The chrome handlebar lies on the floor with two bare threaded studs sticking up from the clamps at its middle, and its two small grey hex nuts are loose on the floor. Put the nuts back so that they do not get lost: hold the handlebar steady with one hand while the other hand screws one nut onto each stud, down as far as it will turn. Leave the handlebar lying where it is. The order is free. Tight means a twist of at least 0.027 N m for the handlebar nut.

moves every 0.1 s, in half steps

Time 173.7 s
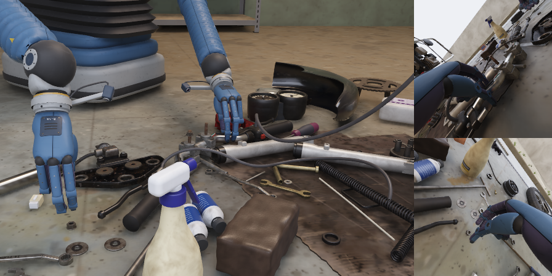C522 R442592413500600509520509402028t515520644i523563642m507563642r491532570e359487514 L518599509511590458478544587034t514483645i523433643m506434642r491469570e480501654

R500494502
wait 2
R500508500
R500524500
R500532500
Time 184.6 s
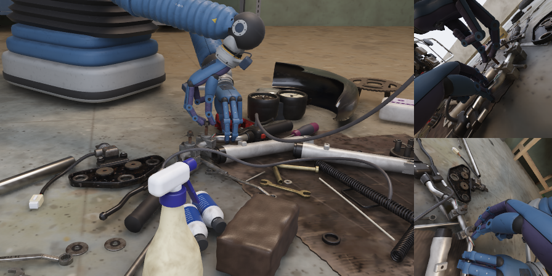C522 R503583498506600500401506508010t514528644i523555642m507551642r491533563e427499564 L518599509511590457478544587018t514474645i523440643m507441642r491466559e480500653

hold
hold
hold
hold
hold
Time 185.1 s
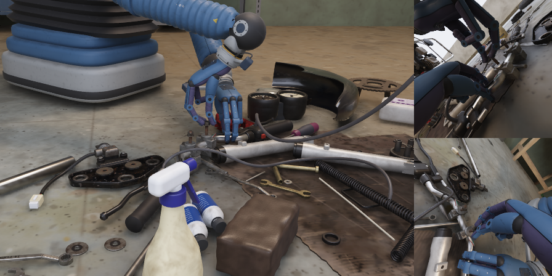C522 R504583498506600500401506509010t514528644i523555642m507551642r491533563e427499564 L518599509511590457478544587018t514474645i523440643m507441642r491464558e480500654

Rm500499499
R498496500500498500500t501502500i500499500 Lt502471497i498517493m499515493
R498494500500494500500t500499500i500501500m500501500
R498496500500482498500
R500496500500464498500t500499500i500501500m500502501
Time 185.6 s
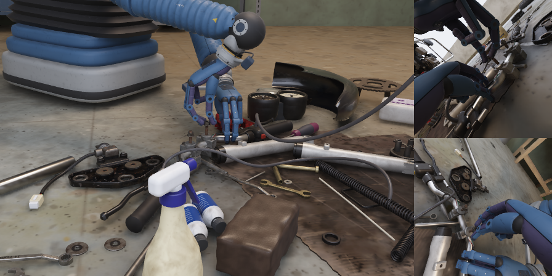C522 R504583498506600501400506502012t514527644i523556642m507552642r491533563e426500564 L518599509511590457477544587018t514474645i524441643m507441642r491464558e480500653

R498496498502432498500t500499500i500501500m500502500
R497496497503404497500t500498500i500502500m500502500e421528475
R498496498503390497500t500496500i500504500m500505500r500500501
R500496498503388497500t500497500i500503500m500506500r500499503
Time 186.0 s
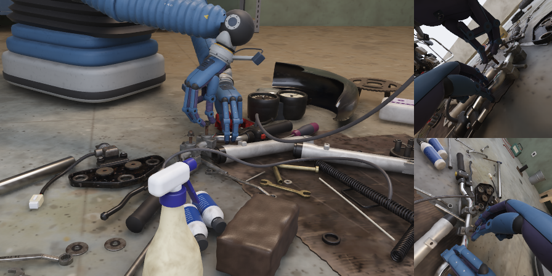C522 R503583498505600507419508443017t514525644i523558642m507555642r491533563e410505560 L518599509511590457477544587018t514474645i524441643m507441642r491464558e480501653

R500496498503388497500i500501500m500505500r500499505e398512447
R502496498503388497500r500499505
R502498498505388497500r500499504e404492429
R502496500505388497500t501500500
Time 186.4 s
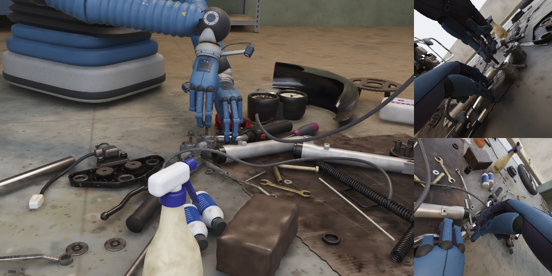C522 R503584498498599511488511401021t514523644i523560642m507560642r491532569e389506547 L518599509511590457477544587018t514474645i524441643m507441642r491464558e480500653

R502496498505388497500e419472414
R502494500505388495500
R502494500505388495500e450448403
R504492499505390497500
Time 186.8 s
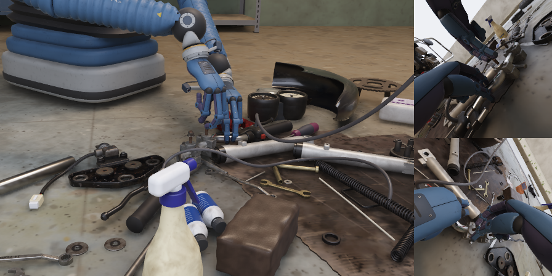C522 R503584498489599508565513425022t515523644i524560642m507560642r491531570e374498529 L518599509511590457477544587018t514474645i524441643m507441642r491464558e480501654

R503492497505398497500 Lt503472497i497516494
R502494500507406496500
R502492498505414497500
R502492498505422497500e531436429
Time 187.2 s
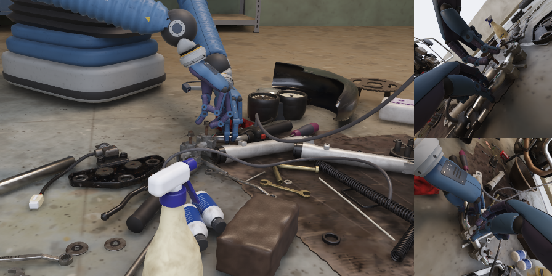C522 R503584498486599501598514487021t515523644i523560642m507560642r491531570e373485511 L518599509511590457477544587018t515474645i524441643m507441642r491464558e480500653

R502492498505426497500r500500501e539444444
R501492496505426497500
R504492499505426497500
R504492501504426499500
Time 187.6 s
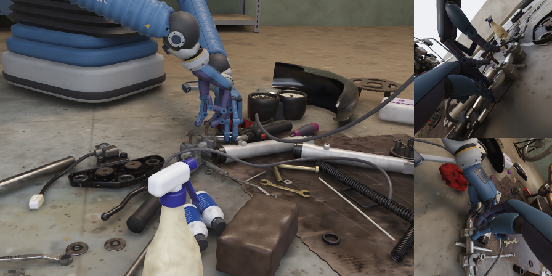C522 R503584497488599496590512541021t515523644i523559642m507560642r491531571e380476502 L518599509511590457477544587018t515474645i524440643m507441642r491464558e480500654

R502492502504420499500i500501500
R501494504504410499500
R499498506504402499500m500505501 Lt502474498i497515494m499514494
R499502513502392500500m501505501 Lt502476498
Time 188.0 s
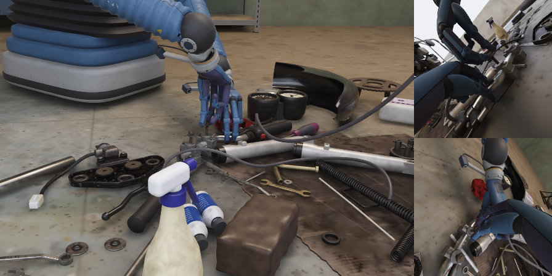C522 R503583496494600493549509587019t515523644i523560642m506556641r491531571e392474503 L518600509511589455478546586018t515473645i524440643m507440643r491464558e480501654

R500500510500386500500m501507501e606484517 Lt502477498m499514494
R502490500500386500500m500501500e608474517 Lt502474498i497516494
R502490500500400502500t498501500m500499500e593478520 Lt503472497
R504492501500442502500 Lm499514493
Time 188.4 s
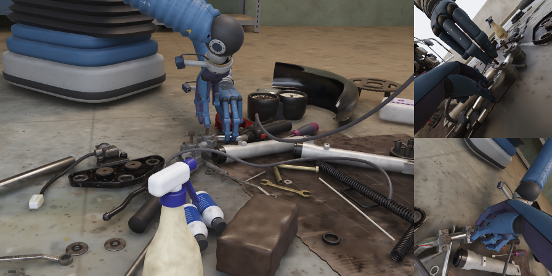C522 R503584497502600493472508596024t516522644i523560642m506561642r491531571e409470505 L518599509511590457478544587018t515474645i523441643m506441642r491464558e480500654

Lt503470496i498517493
Rt498502500
hold
Rt498503500 L498496500t503472498i498516494
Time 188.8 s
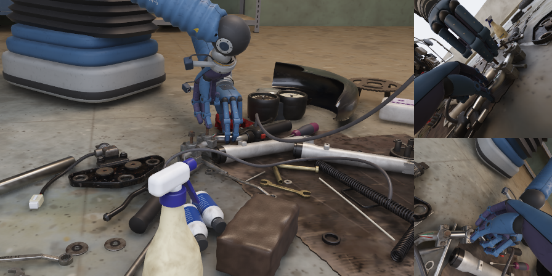C522 R503584497502600493464507593024t516521644i523560642m506560642r491531571e412470505 L518599509511590457478544587018t514474644i524441643m506441642r491464558e480501654

Lt503474498i498515494m500513494
Lt502475498m500512494
Rt497504500 L498496502500504500500
L497496503500506500500
L497496505500508500500t502476498
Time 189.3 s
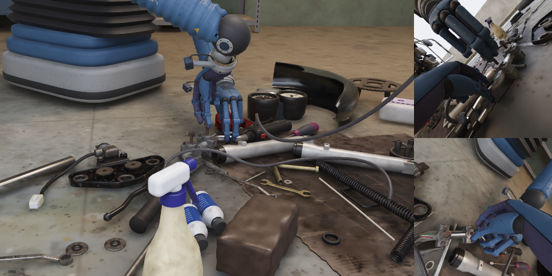C522 R503584497502600493464507593023t514522644i523560642m506560642r491531571e412470505 L518599509510590457479544587019t515475645i524440643m506441642r491464558e482500654

Rt498504500 L497496505500508500500
L497496505500508500500
Rt499504500 L497496505m500511495
hold
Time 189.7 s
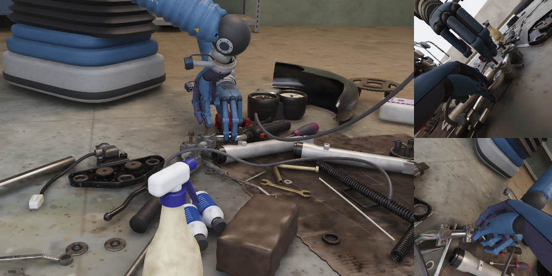C522 R503584497502600493464507593022t514523644i523560642m506560642r491531571e412470505 L518599510509590457483544588019t516475645i524440643m506442642r491464558e487498655

hold
Rt500503500
hold
Rt500502500
Rt500501500i500497500m500496500
R500494500498502500500t501500500i500496500m500495500 Lt499476498
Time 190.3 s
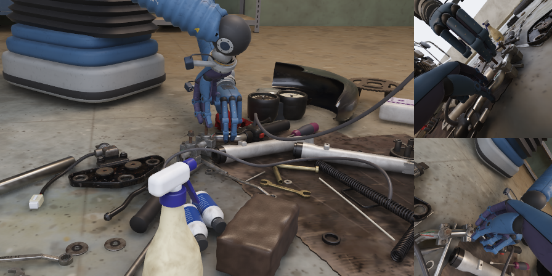C522 R503584497501600493464507593020t514524644i523559642m506559642r491531571e412470506 L518599510509590457483544588019t516475645i524440643m506442642r491464558e487498655

R500494500498508500500i500496500m500495500
R500494500500514500500i500496500m500495500
R500496500500526500500i500496500m500496500
R500496500498542500500t500501500i500501500m500499500
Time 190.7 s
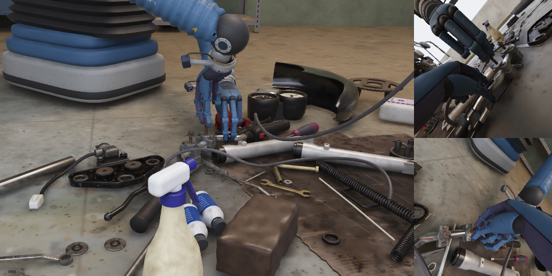C522 R503583497500600492475508596014t515524644i523554642m506553643r491531571e410470505 L518599510509590457483544588019t516475644i524440643m506442642r491464558e487498655

R500498502498566500500t500506500i500499499m500498498r500500499
R502496502496594501500t500512500i499497498m500496497r500500496e435518492
R500496500497608503500t501518499i499493497m500493496 Lm500510496
R500496500498610500500i499494498m500495498r500500496
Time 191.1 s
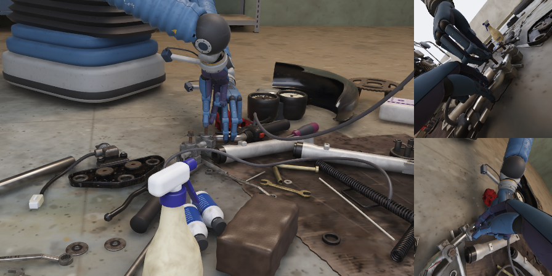C522 R503583497493599492536510593009t514528644i523554641m506551641r491531567e396473503 L518599510509590457483544588019t516475644i524440643m506442642r491464558e487498655

R500498500498604498500i499493498m499493498r500501496e425514494
R502498502498592500500t502515499m498493497e441516501 Lt497477499i498514495
R501498504497582503500m499494497r500501497
R499498504497578503500r500501497
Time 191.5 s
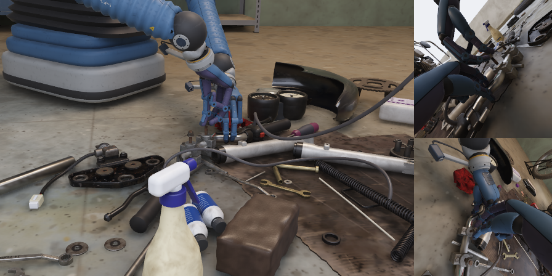C522 R503583497488599497586512549007t513529644i524553641m506550641r491533563e382476502 L518599510508590457483544588019t515475645i524440643m507442642r491464558e487498655

R500498502498578500500 L498498500t499474497i497516493m499511495
R500498502498576500500m500496498r500501497e469530527 Lt499469496i497518493m499513494
R499498504496574501500 Lt500467495i497519492m499514493
R501498504496578501500t503513500r500501498 Lm500514494
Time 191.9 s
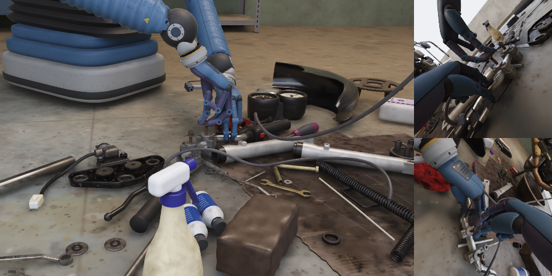C522 R503583497487599503599513495007t513530644i524553642m506551641r491534560e374480506 L518599510509590457483544588018t515474645i523440643m506442642r491464558e487498655

R501498504496584501500r500502498 Lt500469496
R499500504497588503500t504512500i499494498 Lt500470497i498518493m500513494
R499500504497598503500t504513500 Lt499472497i498517493
R500500502495610503500t504515499i498493497 Lt499475498i498516494m500511495
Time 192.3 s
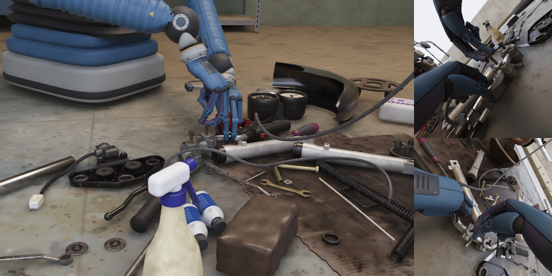C522 R503583497489599510575515436007t513530644i524553642m506551641r491536558e373493521 L518599510509590457483544588018t515474645i524440643m506442642r491464558e487498655

R500500502495616503500m500495498e553560601 Lt499476498
R500498502495618503500
R498498502493620504500 Lt499477498m499510496
R498498502493620506500m500497499e601524586
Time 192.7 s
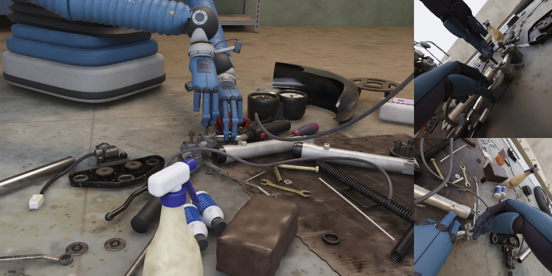C522 R503583497498599514499514401006t513529644i523553641m506549641r491536558e385504542 L518599510509590457483544588019t515474645i524440643m507441642r491464558e487498654

R500498502495620505500
R500498502495620505500
R500498502495622505500t504514500m500498499e619486555
R498498502495622505500
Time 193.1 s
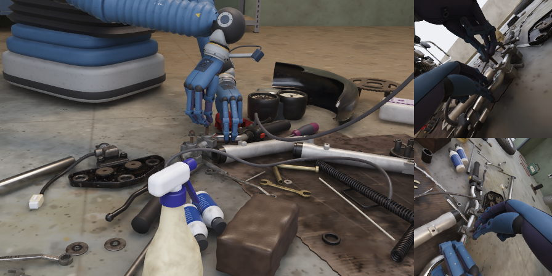C522 R503583497507599509422511438007t512529644i523552641m506549641r491536558e407505556 L518599510509590457483544588019t515474645i524440643m506441642r491464558e486498654

R498498502495620505500 Lt499478499i498515494
R501498504497612505500t505516499
R501498504499570504500
R498498502499526504500 Lt498476497i497517493m500511495
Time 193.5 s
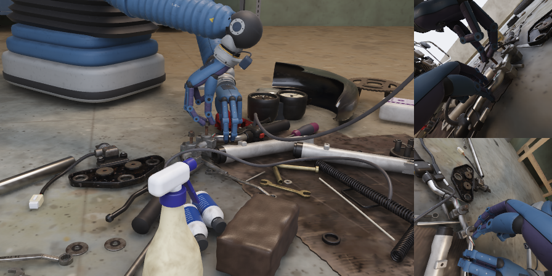C522 R504583497509600502401509506006t513530644i524553642m506550641r491536558e424500562 L518599509509590457483544588018t515474645i524439643m506441643r491464558e486498654

Lt498473496i497518492m500513494
Rt504513500i498492497 Lt499472496i497519492
Lt499472497
Rt504512500 Lt498475498i498517493m500512495
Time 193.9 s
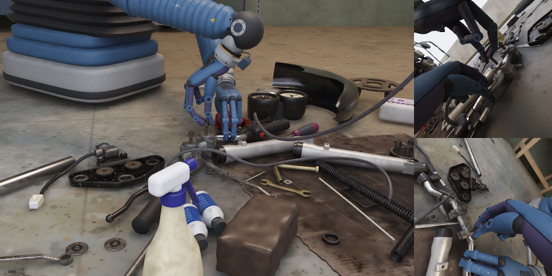C522 R503583497508600501401508509007t513530644i523553642m506550641r491536558e425500562 L517599510509590457483544588018t515474644i523439643m506441642r491464558e486498654

Rt503513500 Lt498477498i498515494m500511495
Rt503514499 Lt498479499m500510496
Rt503515499i498491497 Lt498480499i498516494
Ri498491496
R500498500500498500500t502508500i499495498m500498499 Lt498478498
R500498500500494500500t500501500i500499500m500499500 Lt498476498i498517494m499511495
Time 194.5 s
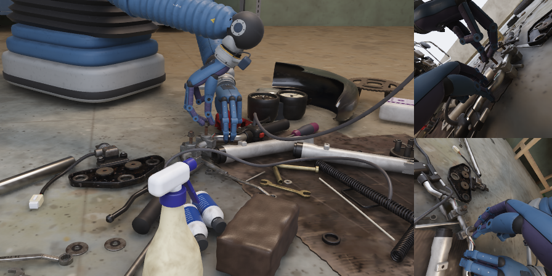C522 R503583497508600501401508508007t513530644i523554642m506550641r491536558e425499562 L518599510509590457483544588019t515474645i524439643m507441643r491464558e486498654

R498498500502480500500t500499500i500501500m500501500
R498498500502458500500e474508483
R500498500502430500500t500500501i500501500m500502500
R500498498502404498500t500499501i500501500m500502500
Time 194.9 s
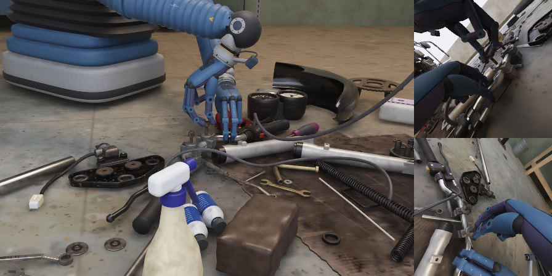C522 R503583497507600505403508478011t513527645i523555642m506551641r491536558e419502560 L518599510509590457483544588019t515474645i524439643m506441643r491464558e486498654

R500498500503388497500t500496501i500505500m500505500
R500496500503380497500t501494500i500505500m500509501r500498505e399518451
R502496500503380497500t502494499i500504500m500509501r500498506
R502496500503380497500t502498499i500501500m500505500r500498507e396498431
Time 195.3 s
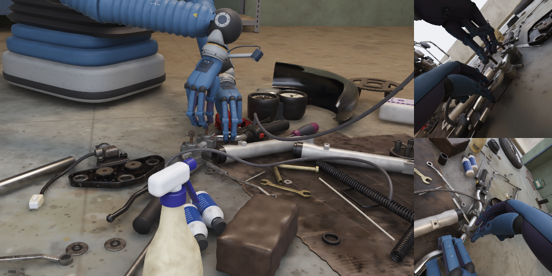C522 R503584497501599511453510413024t514522645i524561642m506560642r491534562e398506551 L518599510509590457483544588018t515474645i524439643m506441643r491464558e486498654

R502496502503380495500t501501499m501501500r500499507
R500496502505380495500r500498506e409474416
R502494502505380495500t500501500 Lt498478498i497517493
R502494500505380495500r500499502e439448403
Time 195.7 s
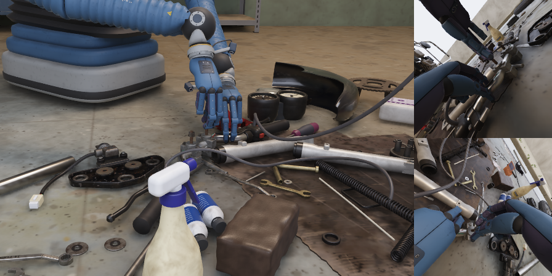C522 R503584498492599511538513409023t515523644i523560642m507561642r491532569e379501533 L518599510509590457483544588019t515474645i524439643m506441643r491464558e486498654

R502496502505384495500
R502492498505394495500
R502492500505404497500 Lt498476497
R502492498505414497500
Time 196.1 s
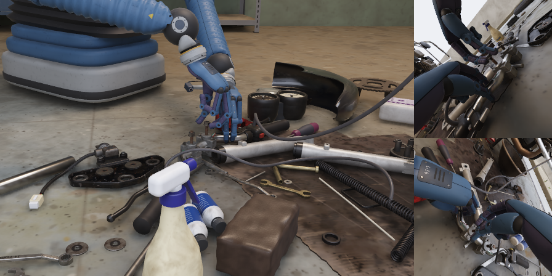C522 R503584498486599504592514464023t515523644i523560642m507561642r491531570e373488514 L518599510509590457483544588019t515474645i523439643m506441642r491464558e486498654

R502494498505422497500 L498496502
R502492500505428497500e534442441 Lt497478499
R502492500503428497500e541450454 Lt497480499i498515494m500510496
R502492498503428497500
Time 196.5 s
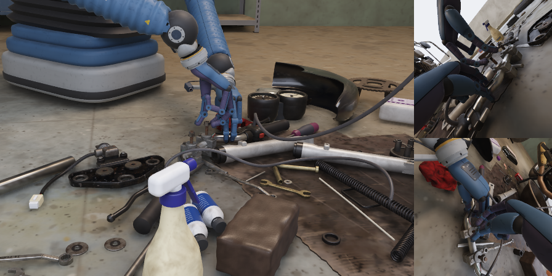C522 R503584498487599498597513519023t515523644i523560642m507561642r491531570e377476502 L518599510509590457483544588019t515474645i523439643m506441643r491464558e486498655

R502492500504428499500
R502492500504426499500 Lt497476498i498517494
R502492502504418499500
R503494503504410499500 L498496500
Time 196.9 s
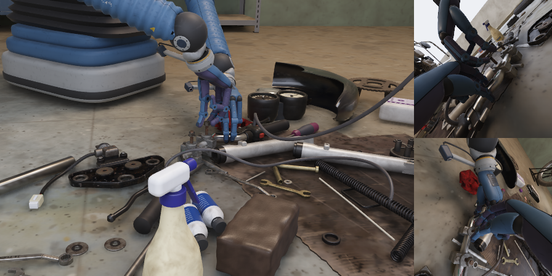C522 R503584497490599494572511568022t515523644i523560642m506558641r491531570e386473501 L518600510509590457483544588018t515473645i524439644m507441643r491464558e486499655

R501496506504398499500m500503501 Lt497478498i497516494m499512495
R498500511504386499500m501505501e603490520
R500498508502380500500e612482522 Lt497479498i497518493
R502492498500382500500m500501500e608478523 Lt498476498i498518493
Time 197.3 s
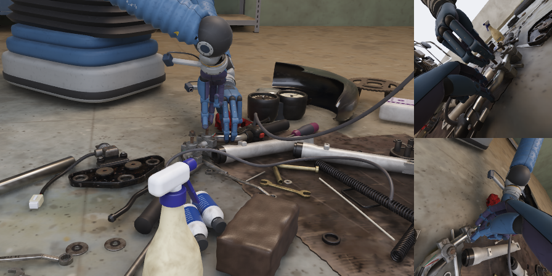C522 R503584498499600492501508600024t515522644i523560642m506561642r491531570e403471503 L518599510509589456483545588018t514473645i523439643m506441643r491464558e486499655

R502492500500414502500m500499500 Lt498475497
R502494500500462502500 Lt498474497
Lt498473496i498518492m500512494
R500494500 Lt499473497
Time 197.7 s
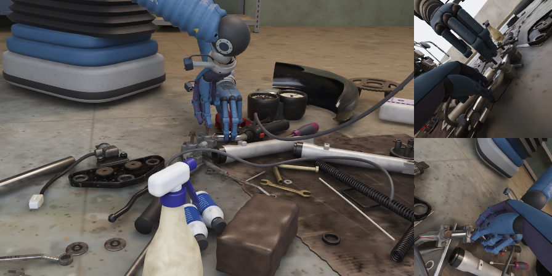C522 R503584497502600493464507593024t515522644i523560642m506561642r491531570e412469505 L518599510509590457483544588019t514474645i523439643m506441643r491464558e487499655

Lt498474498i498518493
Lt498475498i498517493m500511495
R500496500498500500500t499501500
hold
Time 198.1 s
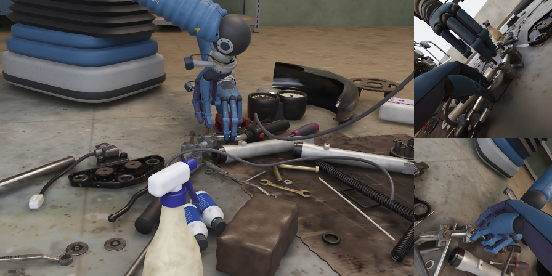C522 R503584497502600493464508593024t515522644i523560642m506560642r491531570e412469505 L518599510509590457483544588019t514474645i523440643m506442642r491464558e487499655

hold
Rt500501500
hold
hold
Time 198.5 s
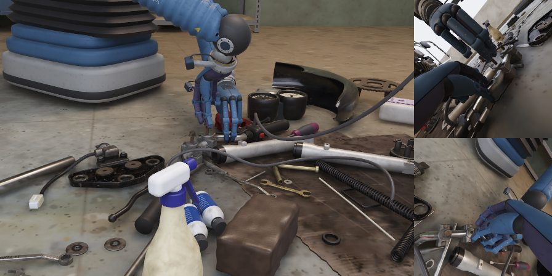C522 R503584497502600492464508593023t514522644i523560642m506560642r491531570e412469505 L518599510509590457483544588019t514474645i523440643m506442642r491464558e487499655

Rt500501500
hold
Ri500498500m500497500
R500494502500502500500t501500500i500495500m500495500
R500496502500506500500m500495500
R500496500500512500500i500495500m500495500
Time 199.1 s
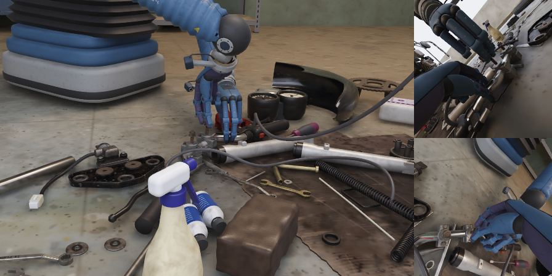C522 R503584497501600492467508594018t515522644i523556642m506555642r491531570e412469505 L518599510509590457483544588019t514474645i523440643m506442642r491464558e487499655

R498496500500520500500i500495500m500495500
R500496500498536500500t500504500i500500499m500499499
R500496502498558500500t500511500i499497498m500497498r500500498
R500496502496586501500t500517500i499495498m499494497r500500496e443518492
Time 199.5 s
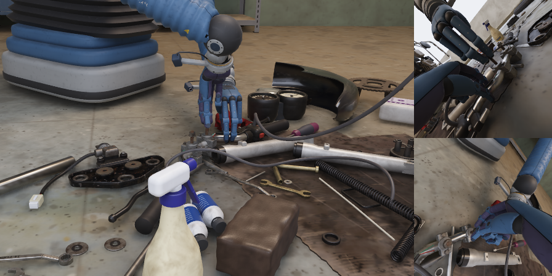C522 R503584497498600491500509600012t515526644i523552641m506553641r491532569e406471504 L518599510509590457483544588019t514474645i523440643m506442642r491464558e487499655

R500496500497606503500t501516499
R500496502498610500500t502515500i499495499m500493497r500501496
R500498502498606500500i499495498r500501496e422514491
R502496502498596500500t502516499i499493498m499492497
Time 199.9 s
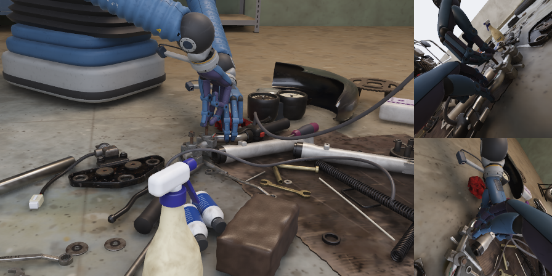C522 R503583497490599495570511570008t514529645i524552642m507552642r491532564e389473501 L518599510507590456482544588019t514474645i523440643m506441642r491464558e488498655

R503500503498586500500r500501497e451514503
R500498502496580501500r500501497 L498498500502502498500
R498498502496576501500
R500498502496574501500r500501497e470526521
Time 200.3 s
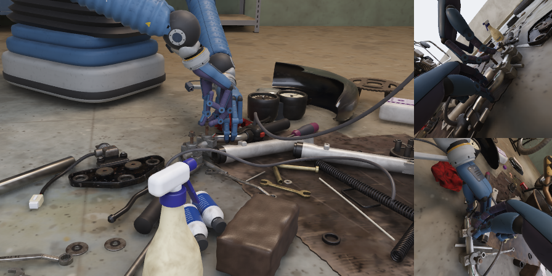C522 R503583497487599500597513520007t514529644i524550642m506551642r491534560e379475501 L518599510508590457483544588019t514474645i523440643m506441642r491464558e487498655

R500498502496572501500t502514499i498495497m500493496
R498498502496576501500t502513500i498495498r500502498
R498498500496580501500t502512500
R498498500497584503500m500493497
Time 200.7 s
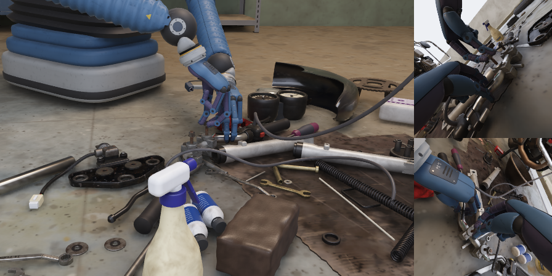C522 R503583497488599506592514464007t514530645i524551642m506552642r491536558e373484509 L518599510508590457483544588019t514474645i523440643m506441642r491464558e487498655

R500498500497594503500t502514499i498493497m500492496
R500498500495606503500t502515499
R498498500495614503500i498492497m500491496e540564598
R496498501495618503500
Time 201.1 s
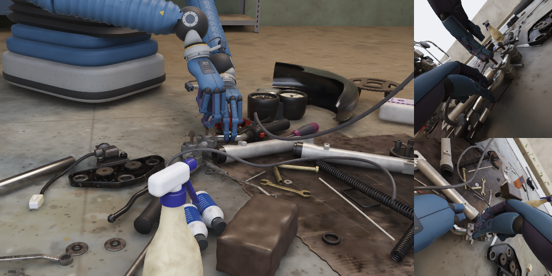C522 R504583497494599513540514409007t514529645i523551642m506551642r491536558e376497527 L518599510508590457483544588019t514474645i523440643m506441642r491464558e487498654

R497498503493620504500e578544591
R497498503493620506500
R498498502495620505500
R498498502495620505500e613506573
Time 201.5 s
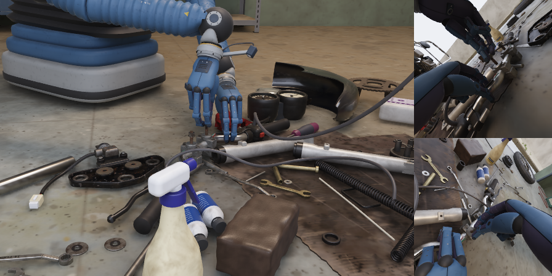C522 R504584497504599512454512412007t514529645i523551642m506551642r491536558e393505546 L518599510508590457483544588019t514474645i523440643m506441642r491464558e487498654

R499498504495620507500
R497498505497620507500
R497498507497620505500e610474541
R499498506497620505500t502515499i499494497m500493496
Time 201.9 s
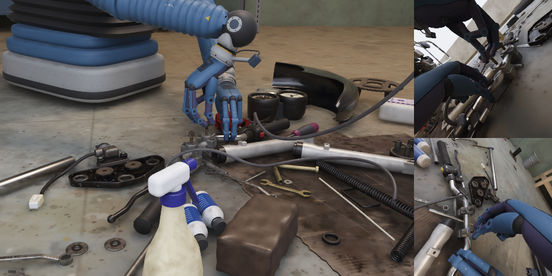C522 R503584497509599505403510480007t514529644i523550642m506551642r491536558e415502557 L518599510508590457483544588019t514474645i523440643m506441642r491464558e487498654

R499498506497588505500
R499498506499540504500 L496496501
hold
Rt501514499 L498498500
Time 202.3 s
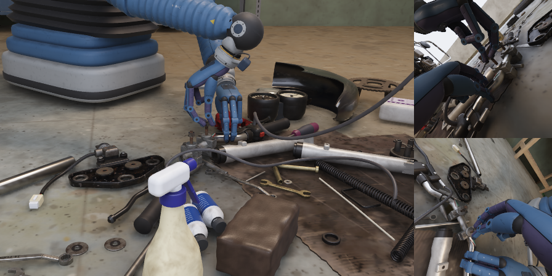C522 R503584497508600501401508509007t514529644i524551642m506551642r491536558e424499560 L518599510508590457483544588019t514474645i523440643m506441642r491464558e487498654

hold
Rt501513500i498494498 Lt499474497
R500496502m500494497
Rt501512500i498495498
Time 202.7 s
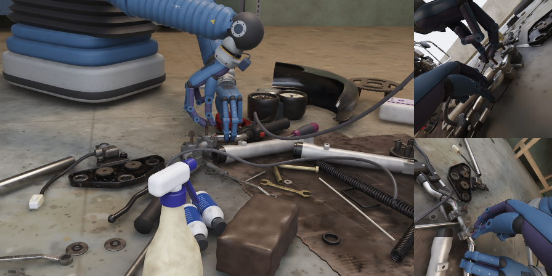C522 R503584497508600501401508509007t514529645i524551642m506551642r491536558e424499560 L518599510508590457483544588019t514474644i523440643m506441642r491464558e487498654

Rt501514499i498494497 Lt500475498m500511496
Rt502516499i498493497m499492496
Ri498492497 Lt499477498i498516494m500510496
Rt501512500i498494498m500494497
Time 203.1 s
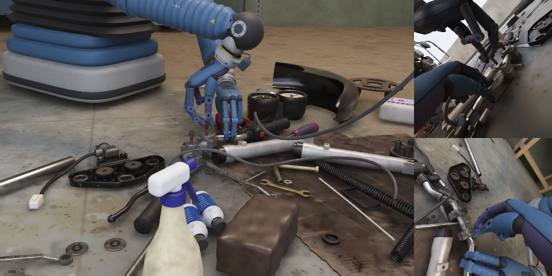C522 R503584497508600501401508509007t515529645i524551642m506550642r491536558e424499560 L518599510508590457483544588019t514474644i523440643m507441642r491464558e487498654

R500498502500494500500t500504500i499498499m501498499
R500498502500488500500t500499500i500501500m501501500 Lt499478499i499515494m499509496
R500498500502466500500m500501500
R500498498502440498500t500499500i500501500m500501500
